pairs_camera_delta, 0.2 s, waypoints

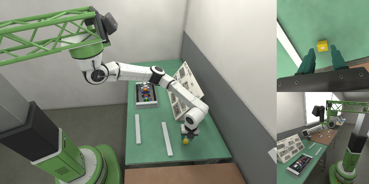R 305 292 839, 8 73 68, 99 1 -14, 41. Base. Camera 877, -9 -73 -68

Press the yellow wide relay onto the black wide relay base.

position x=+2 y=+16 z=+17 | base forward=+0 left=+0 turn_left=+0.0
